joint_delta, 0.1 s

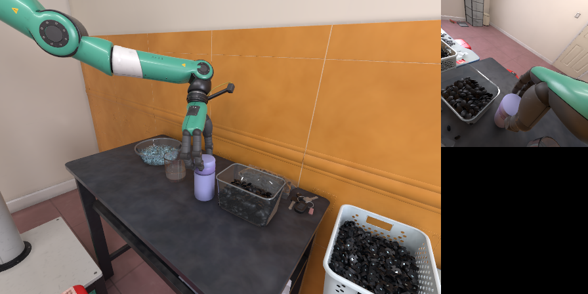R joints -55 48 33 -35 -96 129, 581 477 137, 16 8 -98, 34 -94 -2, 66, tips 22 13 153, 31 99 155, 5 98 154. Camera 980 58 428, -57 72 -40, 77 63 3

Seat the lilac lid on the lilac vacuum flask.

R498458617493454470524t499487500i499514500m500515500
